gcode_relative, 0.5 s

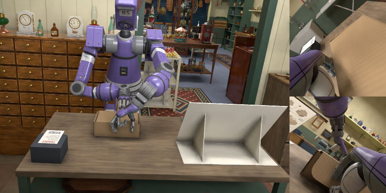R 446 23 47, 70 -2 -71, 71 -2 70, 17, tips 15 28 124, 23 57 124, 6 63 124, -10 40 66. L 641 19 54, 12 1 -99, -9 100 0, 60, tips 13 -9 125, 23 -84 125, 7 -84 125, -10 -40 66. Base. Camera 1776 22 630, -94 7 -33, 5 100 7

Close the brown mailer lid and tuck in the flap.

T1 G91 G1 X15.6 Y-0.9 Z29.2 A-0.3 B-7.5 C0.1 S28.0
T1 M100 (index) 1.1 7.1 0.0
T1 M100 (middle) 0.9 1.6 0.7
T2 M100 (thumb) 1.6 0.2 -0.2
T2 M100 (index) 1.2 -0.5 0.9
